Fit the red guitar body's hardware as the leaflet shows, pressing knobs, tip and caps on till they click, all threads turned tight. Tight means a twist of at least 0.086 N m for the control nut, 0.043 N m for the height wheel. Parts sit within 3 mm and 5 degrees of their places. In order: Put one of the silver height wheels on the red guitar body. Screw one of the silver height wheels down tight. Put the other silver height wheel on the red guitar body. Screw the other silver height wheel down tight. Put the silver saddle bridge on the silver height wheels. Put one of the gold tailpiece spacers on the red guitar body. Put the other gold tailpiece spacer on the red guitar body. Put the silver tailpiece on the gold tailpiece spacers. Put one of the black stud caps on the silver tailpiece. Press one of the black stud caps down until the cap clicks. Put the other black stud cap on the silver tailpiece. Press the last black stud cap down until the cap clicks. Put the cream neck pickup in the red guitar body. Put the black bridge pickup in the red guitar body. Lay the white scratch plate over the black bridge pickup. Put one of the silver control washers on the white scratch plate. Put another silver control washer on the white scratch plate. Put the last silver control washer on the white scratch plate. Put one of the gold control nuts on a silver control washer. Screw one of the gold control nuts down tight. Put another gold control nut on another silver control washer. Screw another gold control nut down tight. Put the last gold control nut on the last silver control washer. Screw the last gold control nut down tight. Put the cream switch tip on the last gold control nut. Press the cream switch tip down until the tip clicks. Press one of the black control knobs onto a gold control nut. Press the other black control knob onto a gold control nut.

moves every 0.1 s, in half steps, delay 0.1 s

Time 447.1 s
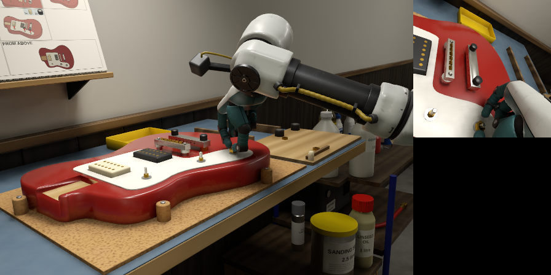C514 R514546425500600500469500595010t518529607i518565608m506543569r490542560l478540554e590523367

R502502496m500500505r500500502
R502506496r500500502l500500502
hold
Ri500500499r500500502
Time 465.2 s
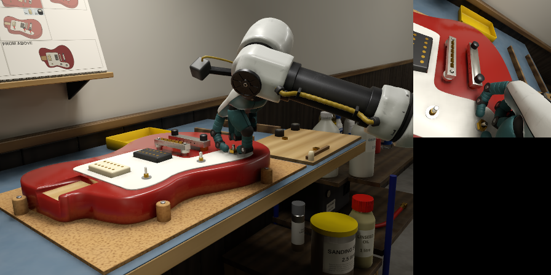C514 R514548425500600500469500595003t507533606i528558609m506545570r490542562l478541556e591523367

Rt506508498i496493497
Rt506505498
Ri497496498
Rt506504498i497496498
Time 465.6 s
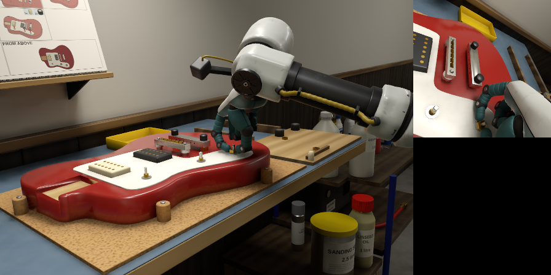C514 R514548425500600500469500595000t510536606i526555608m506545570r490542562l478541556e591523367

Rt506504498i496496498
Rt506504497i496496497
Rt506505497i496496497
Rt506505497i497496497
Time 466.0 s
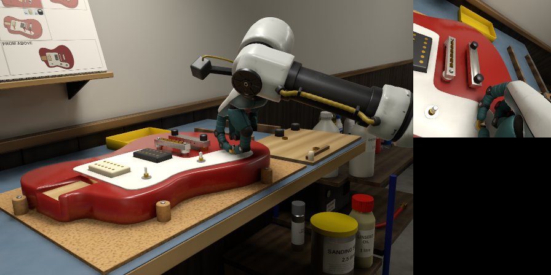C514 R514548425500600500469500595001t513534607i522557608m506545570r490542562l478541556e591523367

Rt506506497
hold
Rt502499500i499502500
Rt502498499i499505500
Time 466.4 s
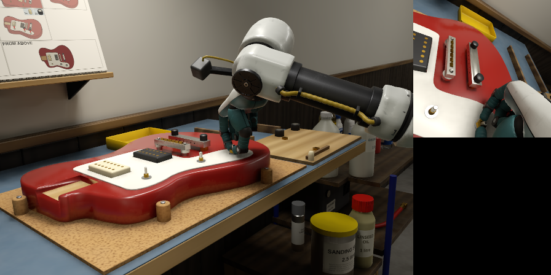C514 R515548425500600500469500595002t518534606i519558608m506545570r490542562l478541556e591523367

Rt501497499
Rt497498500i503503500
Rt492500500i507500500
Rt489502500i509497500
